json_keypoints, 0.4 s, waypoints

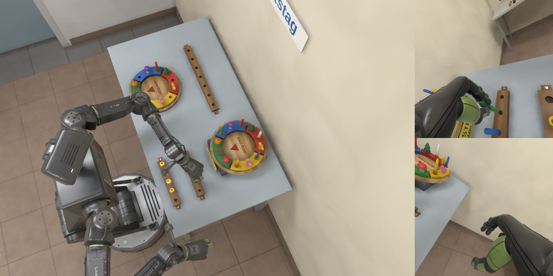R 351 -432 234, 5 -1 -100, 99 -15 5, 60, tips 15 9 125, 24 84 126, 6 84 125, -10 40 66, -21 39 60. L 450 -117 115, 3 -5 -100, -57 82 -6, 1, tips 16 -38 124, 24 -52 125, 6 -56 125, -10 -40 61, -21 -39 55. Base. Camera 347 -509 1712, 14 33 -93, 93 -37 1
{"right": {"points": [345.3, -430.6, 353.6, 311.7, -425.5, 231.8, 390.6, -437.7, 235.7], "thumb": [14.8, 9.4, 124.5], "index": [24.0, 84.5, 125.8], "middle": [6.1, 84.2, 125.2], "ring": [-10.2, 39.8, 65.7], "little": [-21.2, 38.8, 59.9]}, "left": {"points": [445.7, -111.3, 234.4, 443.7, -108.5, 114.0, 455.8, -125.8, 115.2], "thumb": [15.5, -37.5, 124.0], "index": [23.9, -51.9, 125.2], "middle": [5.5, -55.5, 125.2], "ring": [-9.6, -40.0, 60.7], "little": [-20.6, -39.4, 55.0]}, "base": [0.0, 0.0, 0.000]}

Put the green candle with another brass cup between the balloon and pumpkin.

{"right": {"points": [345.1, -430.4, 353.9, 311.4, -425.4, 232.1, 390.7, -437.8, 236.1], "thumb": [14.9, 9.4, 124.5], "index": [24.0, 84.6, 125.8], "middle": [6.0, 84.9, 125.3], "ring": [-10.2, 39.9, 65.0], "little": [-20.9, 38.7, 59.9]}, "left": {"points": [375.9, -111.2, 281.7, 374.0, -108.6, 161.3, 385.4, -125.0, 162.4], "thumb": [16.1, -48.9, 119.9], "index": [22.6, -47.5, 123.6], "middle": [5.9, -49.5, 122.2], "ring": [-9.7, -40.6, 58.1], "little": [-20.7, -39.4, 52.7]}}
